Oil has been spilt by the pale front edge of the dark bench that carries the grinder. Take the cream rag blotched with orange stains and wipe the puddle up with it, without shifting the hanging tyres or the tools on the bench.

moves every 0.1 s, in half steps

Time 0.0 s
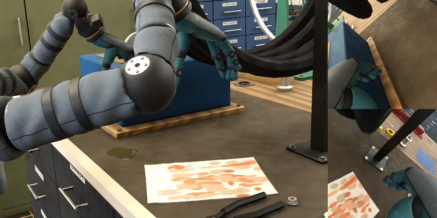C516 R516548480500600500588500547096t515488623i521606624m504606625r487607622l472604602e492535411 L470564557500600500412500453096t515512623i521394624m504394625r487393622l472396602e401560562

R497500499 L497500499
R498514501500496500500t500505501i500495501m500495500r500495500l500497502
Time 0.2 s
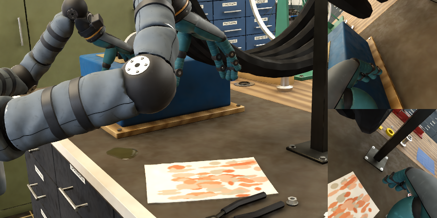C516 R516548480500600500588500547096t515488623i521606624m504606625r487607622l472604602e492535411 L470564557500600500412500453096t515512623i521394624m504394625r487393622l472396602e401560562

R500538504500492500500 L499498498
R504564509502488499500i500495501m500495500r500495500l500497502
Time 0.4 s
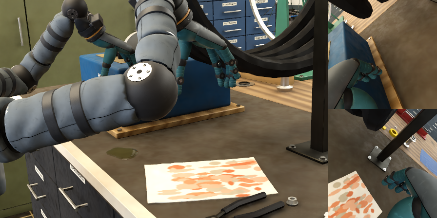C516 R516554481500600500586500551094t515492624i521601625m504602625r488602622l472602604e492537410 L470564557500600500412500453096t515512623i521394624m504394625r487393622l472396602e401560562

R503586514502482499500t500503501m500499500r500496500l500497502
R504598516500480500500t500509502i500495501m500498500
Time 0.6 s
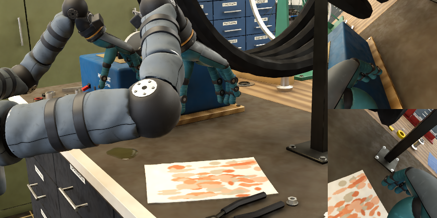C516 R517564483500600500582500557092t515494624i521600626m504601625r488600622l472600605e493543408 L470564557500600500412500453096t515512623i521394624m504394625r487393622l472396602e401560562

R504600516501478497500t500502500i500498500m500497500
R502598516501478497500t500506501i500498500m500498500
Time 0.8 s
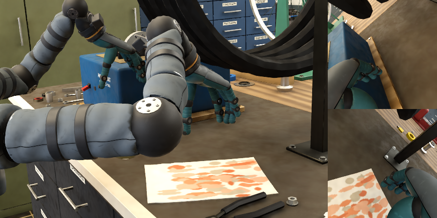C516 R518575485501600500577499564085t515498625i521597626m504599625r488599622l472599605e493549406 L470564557500600500412500453096t515512623i521394624m504394625r487393622l472396602e401560562

R502598516502480499500t500511501i500495501m500496500
R502592516502480499500t500497499i500501500m500499500
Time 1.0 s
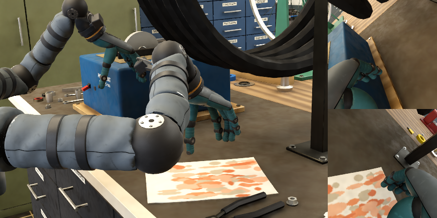C516 R518586487501600501572499570078t515503626i521595626m504598625r488599622l472599605e493554404 L470564557500600500412500453096t515512623i521394624m504394625r487393622l472396602e401560562

R503582514502482499500
R502566510500486500500i500504499m500501500
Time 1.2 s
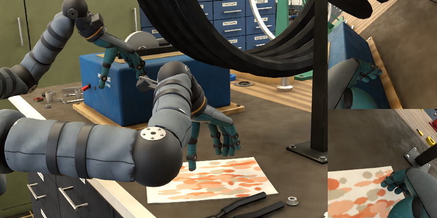C516 R518593488501600501568499574083t515499625i521597626m504598625r488599622l472599605e493559404 L470564557500600500412500453096t515512623i521394624m504394625r487393622l472396602e401560562

R500548506500490500500m500501500
R500530504502494499500t500499500
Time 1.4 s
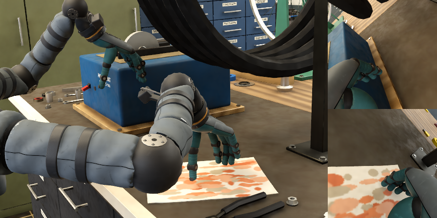C516 R518600489501600501564499577088t515495624i521598626m504598625r488599622l472599605e493561404 L470564557500600500412500453096t515512623i521394624m504394625r487393622l472396602e401560562

hold
hold
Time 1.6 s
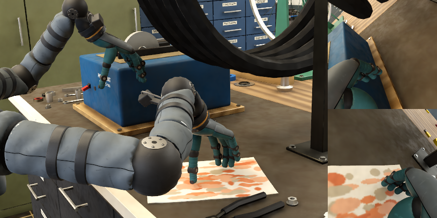C516 R519601490501600502564498577088t515495624i521599625m504598625r488599622l472599605e492562404 L470564557500600500412500453096t515512623i521394624m504394625r487393622l472396602e401560562

hold
hold
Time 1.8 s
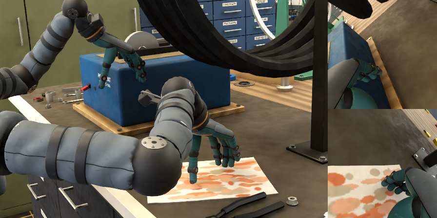C516 R519601490501600502564498577088t515495624i521599625m504598625r488599622l472599605e492562404 L470564557500600500412500453096t515512623i521394624m504394625r487393622l472396602e401560562

hold
R499498496
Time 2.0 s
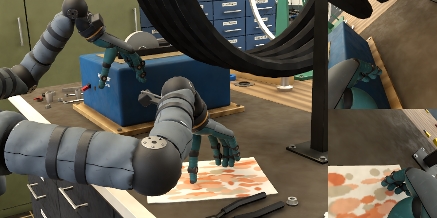C516 R519600490501600502564498577088t515495624i521599625m504598625r488599622l472599605e492562404 L470564557500600500412500453096t515512623i521394624m504394625r487393622l472396602e401560562

hold
R497498497
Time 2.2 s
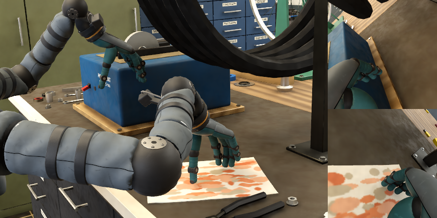C516 R519600489501600502564498577088t515495624i521599625m504598625r488599622l472599605e492562403 L470564557500600500412500453096t515512623i521394624m504394625r487393622l472396602e401560562

hold
hold
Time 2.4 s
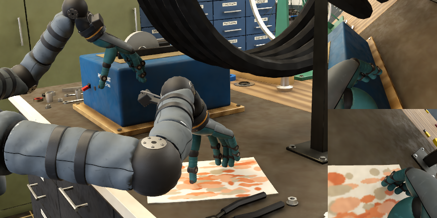C516 R518600489501600502564498577088t515495624i521599625m504598625r488599622l472599605e492562403 L470564557500600500412500453096t515512623i521394624m504394625r487393622l472396602e401560562

Rm500499500l500501499
R497510499t500506500i500494500m500494500r500494500l501497501
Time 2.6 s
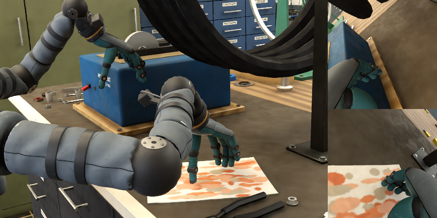C516 R518600489501600502564498577088t515495624i521598626m504598625r488599622l472599605e492562403 L470564557500600500412500453096t515512623i521394624m504394625r487393622l472396602e401560562

R497520499t500512500i500489500m500488500r500489500l501493503
R499524498i500489500m500489500r500488500l500494503
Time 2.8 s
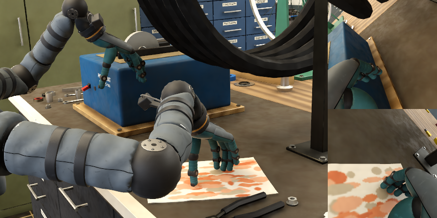C516 R518602489501600502564498577077t515499624i521590626m504590625r488591622l472595607e492563403 L470564557500600500412500453096t515512623i521394624m504394625r487393622l472396602e401560562

R499522498t500509501i500497500m500498500r500495500l500494503
R499526498t501530499i500489500m500494499r500496500l500493502
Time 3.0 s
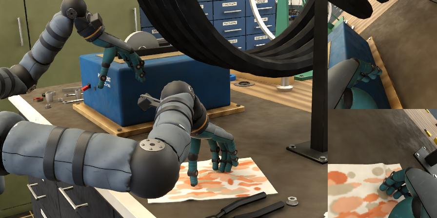C516 R518602489501600502564498577074t514499624i521588626m504588625r488587622l472593608e492563404 L469563556500600500412500453096t515512623i521394624m504394625r487393622l472396602e401560562

R499528496t503547494i499480499m500489499r500497500
R500528496t504552491i499478498m500488499
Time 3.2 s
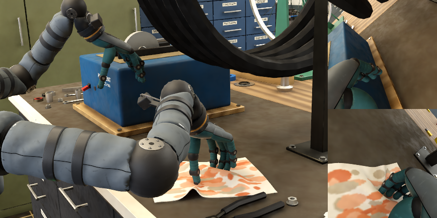C516 R518602489500600501564499577042t514520624i520575625m504581624r488585622l472587609e492563404 L469564556500600500412500453096t515512623i521394624m504394625r487393622l472396602e402560562

Rt505543488i500482496m500487498r500494500l500494500
Rt502518494i500486497m500486499r500489500l500489500
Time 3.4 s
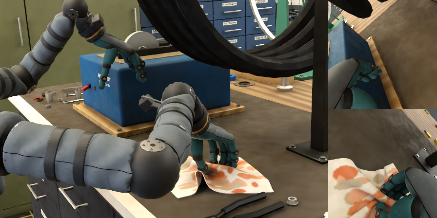C516 R519603491502600503564497577006t518549615i520566623m504573623r488582622l473584610e492564404 L470564557500600500412500453096t515512623i521394624m504394625r487393622l472396602e402560562

Rt500497502i500492499r500485500l500485500
Rt498486507i500499502m500495502r500485500l500486500 L495496493
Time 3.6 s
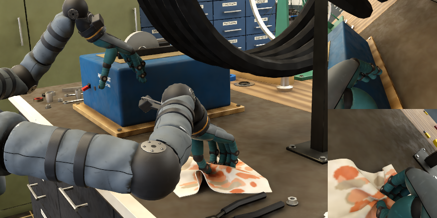C516 R519603491502600504564496577002t517547617i520562622m504566622r488572622l472574610e492564403 L470564557500600500412500453096t515512623i521394624m504394625r487393622l472396602e402560562

Rt498486506m500498502r500488500l500489500
R495522491t499490504l500493500
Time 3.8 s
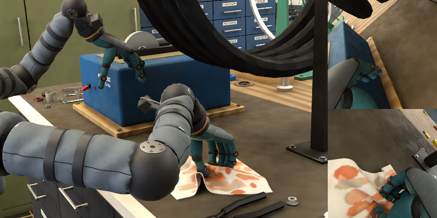C516 R519603490503600504564495577010t516539621i520562623m504565623r488565622l472567610e492564403 L469564556500600500412500453096t515512623i521394624m504394625r487393622l472396602e401560562

R495520491t501507498i500495499m500496500r500496500l500496500
R495518491t503521491i500487496m500492498r500497500l500497500
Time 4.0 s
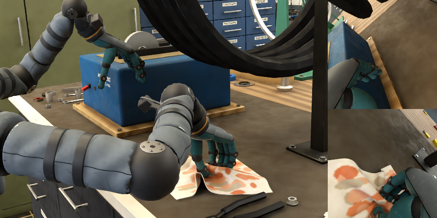C516 R519603490502600503564496577005t516541620i520561623m504563623r488563622l472565610e492564403 L469564557500600500412500453096t515512623i521394624m504394625r487393622l472396602e401560562

R495514491t504527486i500483494m500490497
R495510493t503523487i500485495m500492498r500497500l500497500
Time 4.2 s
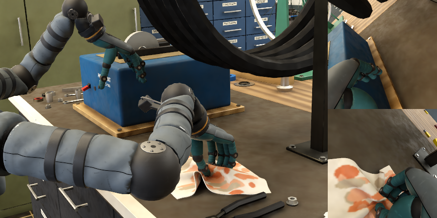C516 R519603490502600503564497577000t517546619i521559623m504557621r488561622l472563610e492564403 L470564557500600500412500453096t515512623i521394624m504394625r487393622l472396602e401560562

R495510493496500501500t503523487i499484495m500494499r500497500l500497500
R496510495i499483494m501495499r500497500l500497500
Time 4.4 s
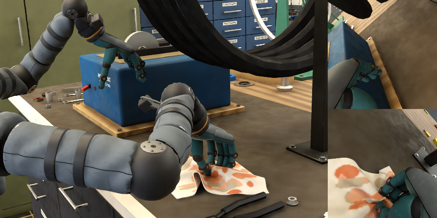C516 R519603490502600503564497577000t516548618i521559623m504556622r488559622l472561610e492564403 L470564556500600500412500453096t515512623i521394624m504394625r487393622l472396602e401560562

Rt503522487i498481493m501494499r500496500l500497500
Rt504523486m501493498l500497500
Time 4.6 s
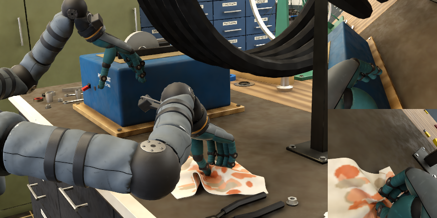C516 R519603490502600503564497577000t516547619i521559624m504556623r488557622l472560610e492563403 L469564556500600500412500453096t515512623i521394624m504394625r487393622l472396602e401560562

Rt503524486i498480492r500497500l500497500
Rm500492497r500498500l500497500
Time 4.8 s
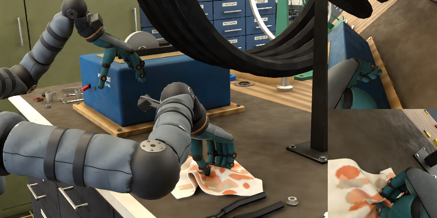C516 R518603490502600503564497577000t515547619i519559624m504555623r488556622l472558610e492563403 L469564557500600500412500453096t515512623i521394624m504394625r487393622l472396602e401560562

Rt504525486i500479492
Rr500498500
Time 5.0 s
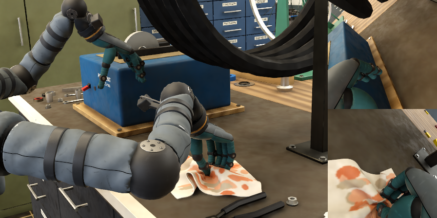C516 R518603490502600503564497577000t515547619i518559624m504555623r488555622l472557610e492563403 L469564557500600500412500453096t515512623i521394624m504394625r487393622l472396602e401560562

Rt505526485m501492497l501499500
Ri502478491m501491496r500498500l501498500
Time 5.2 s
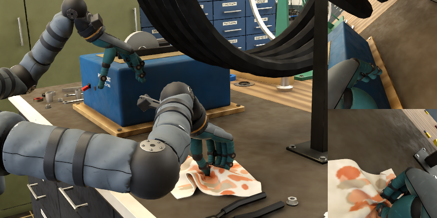C516 R518602490502600503564497577000t514547620i517559624m503555624r488554622l472556610e492563403 L469564557500600500412500453096t515512623i521394624m504394625r487393622l472396602e401560562

Rt506527484
Rm501490496
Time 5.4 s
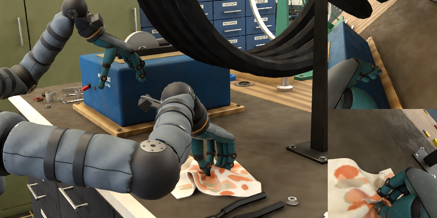C516 R519602490502600503564497577000t517548619i525557625m504553623r488553622l473555610e492563403 L470564556500600500412500453096t515512623i521394624m504394625r487393622l472396602e401560562

Rt504527484i496478491r500499500l500499500
Rr500499500
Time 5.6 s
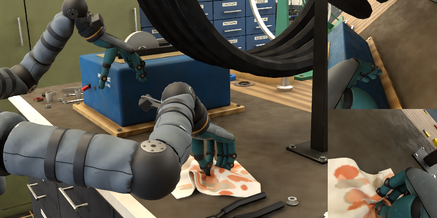C516 R519602490502600503564497577000t517549620i524557625m504553623r488552622l473554610e492563403 L470564556500600500412500453096t515512623i521394624m504394625r487393622l472396602e401560562

Rm501492496r500498500l500499500
Rt504527483i496477490m501491496l500498500
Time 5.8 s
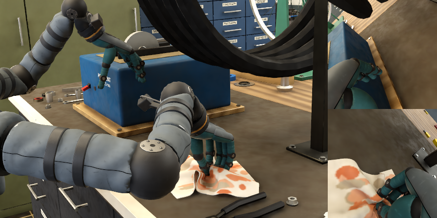C516 R519602490502600503564497577000t516549620i523558625m504553623r488551622l473554610e492563403 L469564556500600500412500453096t515512623i521394624m504394625r487393622l472396602e401560562

hold
Rt504528483
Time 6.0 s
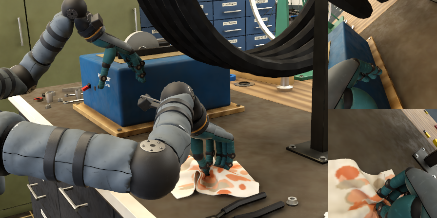C516 R519602490502600503564497577000t516548620i523557625m504552624r488551622l473552610e492563403 L469564557500600500412500453096t515512623i521394624m504394625r487393622l472396602e401560562

Ri496476489r500499500
hold
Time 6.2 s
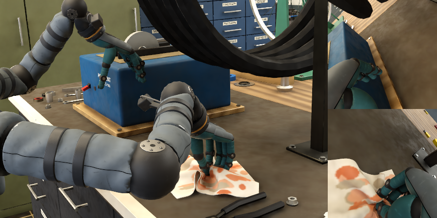C516 R519602490502600503564497577000t516549620i524557626m504553624r488550622l473552610e492563403 L469564556500600500412500453096t515512623i521394624m504394625r487393622l472396602e401560562

R496512495t505529482m501490495 L499498498
R490494502l500499500 L499494498
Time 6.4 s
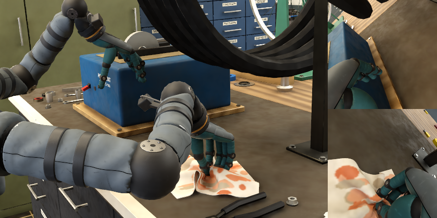C516 R519602489502600502564497577000t517549620i524558626m504553624r488550622l473552610e492563403 L470563557500600500412500453096t515512623i521394624m504394625r487393622l472396602e401560562

R481474511r500499500 L495488498e497486503
R464460530 L490480497e493476505
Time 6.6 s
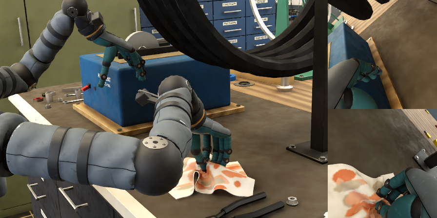C516 R517600491501600501564498577000t517549621i524558626m505553624r488550622l472551610e493563405 L470563556500600500412500453096t515512623i521394624m504394625r487393622l472396602e401559563

R448458543 L486470497e491470504
R438474555 L485466499e491464505
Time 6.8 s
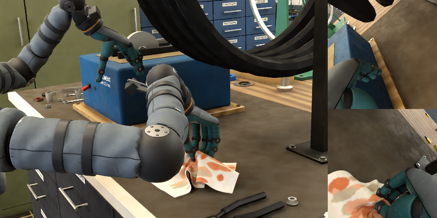C516 R510594497501600502564498577000t517549621i524558626m505553624r488549622l472551610e494560409 L468558556500600500412500453096t515512623i521394624m504394625r487393622l472396602e400555563

R430492563498500501500 L484466502e486466503
R428500565 L483464506e490468502
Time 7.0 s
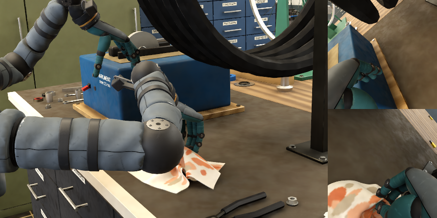C516 R502594505501600501564499577000t517549621i524558626m505553624r488549622l472551610e494560417 L466555557500600500412500453096t515512623i521394624m504394625r487393622l472396602e398552563

R428496565 L483460506e492468501
R428500563 L483466506e487470500
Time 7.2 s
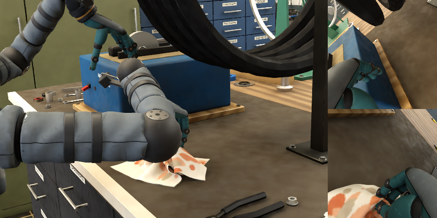C516 R494594512501600500564499577000t517549621i524558626m505553624r488549622l472551610e493559426 L465550558500600500412500453096t515512623i521394624m504394625r487393622l472396602e397548564

R428500565 L483470506e487474500
R427500566 L487478505e489480500
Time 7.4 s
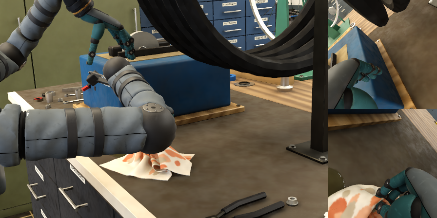C516 R486594520501600500564499577000t517549621i524558626m505553624r488549622l472551610e491559435 L463547559500600500412500453096t515512623i521394624m504394625r487393622l472396602e395545564

R427500566 L493484503e491484499
R428504563501500502500 Le496494500
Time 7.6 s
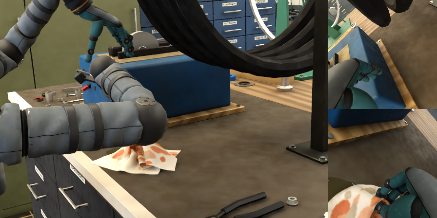C516 R478595527501600500564500577000t517549621i524558626m505553624r488549622l472551610e488558444 L462546560500600500412500453096t515512623i521394624m504394625r487393622l472396602e394543564

R431508560
R440518550e464490558 L499500496
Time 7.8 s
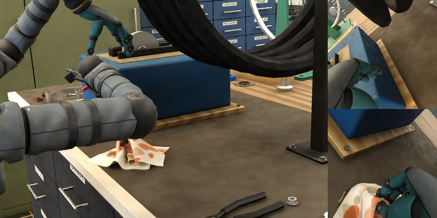C516 R472595533500600500564500577000t517549621i524558626m505553624r488549622l472551610e484558452 L462546560500600500412500453096t515512623i521394624m504394625r487393622l472396602e394542564

R451526540e469478548
R467526527e477480534
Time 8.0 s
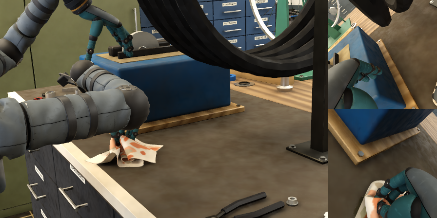C516 R466599539500600500564500577000t517549621i524558626m505553624r488549622l472551610e480555457 L462546560500600500412500453096t515512623i521394624m504394625r487393622l472396602e393542564

R478522517e484494521
R489512506
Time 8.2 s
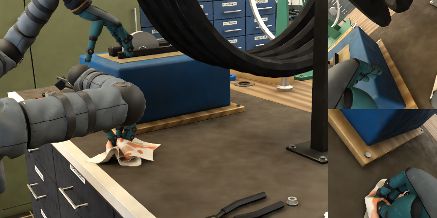C516 R464602540500600500564500577000t517549621i524558626m505553624r488549622l472551610e479554459 L462546560500600500412500453096t515512623i521394624m504394625r487393622l472396602e393542564

R496502500500500500500
L499498496
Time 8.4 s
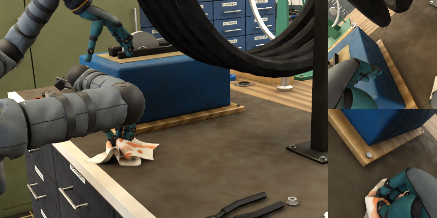C516 R464601540500600500564500577000t517549621i524558626m505553624r488549622l472551610e478554460 L462546560500600500412500453096t515512623i521394624m504394625r487393622l472396602e394542564

hold
hold
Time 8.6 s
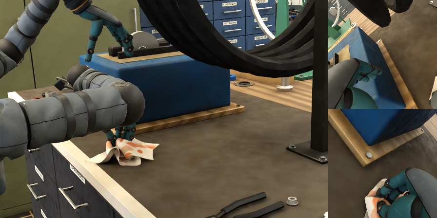C516 R464601540500600500564500577000t517549621i524558626m505553624r488549622l472551610e478554460 L462546560500600500412500453096t515512623i521394624m504394625r487393622l472396602e394542564

hold
R500502496 L498498494
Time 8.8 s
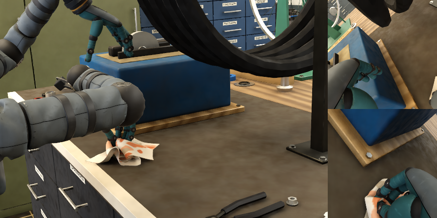C516 R464601540500600500564500577000t517549621i524558626m505553624r488549622l472551610e478554460 L462546560500600500412500453096t515512623i521394624m504394625r487393622l472396602e394542564

hold
hold
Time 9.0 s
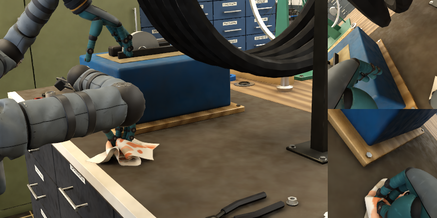C516 R464602540500600500564500577000t517549621i524558626m505553624r488549622l472551610e478555460 L462546560500600500412500453096t515512623i521394624m504394625r487393622l472396602e394542564

hold
R500502500
